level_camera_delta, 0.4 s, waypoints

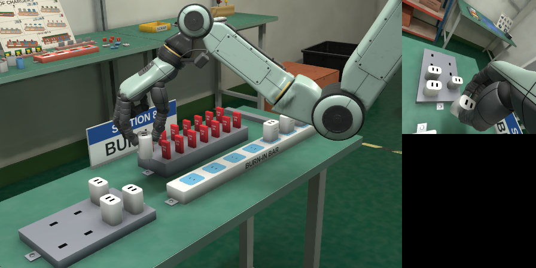R -132 389 961, -1 100 0, -97 -1 -22, 24, tips 20 36 149, 31 79 150, 9 78 150, -13 51 68. Camera 540, -1 38 93, 100 3 0

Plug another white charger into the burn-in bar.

R622510587500558499485t504531489i498485495m499485494r500499500
